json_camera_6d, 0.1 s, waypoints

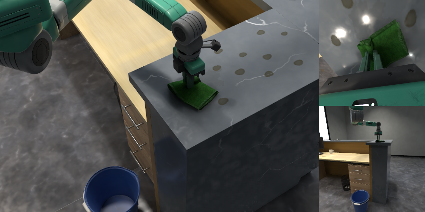R 92 -76 1240, 5 62 78, 49 67 -56, 11. Base. Camera 2026, -4 -63 -78
{"arm": {"position": [0.092, -0.076, 1.240], "rotation": [0.872, -0.409, 0.269, 0.487, 0.668, -0.562], "gripper": 0.011}, "base": [0.000, 0.000, 0.000]}

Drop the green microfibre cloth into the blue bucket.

{"arm": {"position": [0.057, -0.073, 1.207], "rotation": [0.873, -0.402, 0.275, 0.486, 0.668, -0.564], "gripper": 0.005}, "base": [0.000, 0.000, 0.000]}
